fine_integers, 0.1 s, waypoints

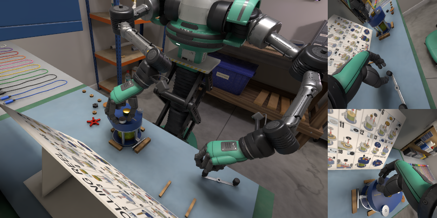R 563 48 151, 2 -2 -100, 80 -59 3, 25, tips 15 26 125, 23 66 125, 7 67 126, -10 40 59, -22 41 52. L 487 351 82, 0 -3 -100, -35 94 -3, 31, tips 15 -24 124, 24 -70 126, 6 -70 125, -10 -40 66, -22 -39 59. Base. Camera 857 358 525, -70 -38 -60, -56 82 12
56286,4844,15134,27763,14027,95,2528,1462,2631,12452,2310,6617,12522,669,6702,12558,-988,3971,5892,-2184,4103,5250,48741,35093,8238,5588,-30897,504,3093,1515,-2390,12427,2383,-6982,12560,634,-6983,12529,-969,-4040,6617,-2162,-3938,5917,0,0,0

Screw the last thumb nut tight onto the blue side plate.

56348,4776,15492,19107,24728,283,2540,1457,2691,12462,2310,6662,12521,666,6550,12562,-993,4017,6256,-2143,3968,5756,48785,35046,8248,5588,-30900,487,3105,1528,-2349,12428,2383,-6987,12558,634,-6990,12525,-971,-4048,6579,-2124,-3942,5869,-12,-4,3
